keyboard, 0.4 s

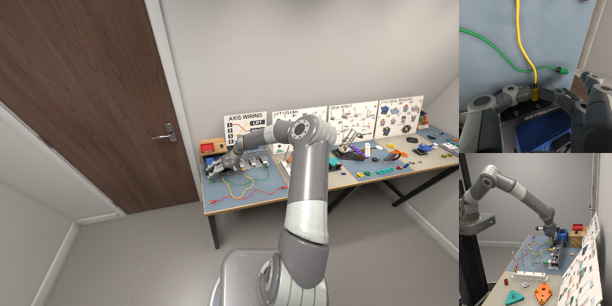R -46 783 592, -43 90 -8, -87 -44 -20, 9, tips 0 -18 159, 30 95 176, 0 14 161, -30 95 176. Camera 1654, 0 71 71, 100 0 0

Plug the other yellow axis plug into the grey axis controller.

> d2 f4 s12 i1 e1 z7 thumb 0 0 -1 index 0 26 -16 middle 0 2 0 ring 0 20 -12
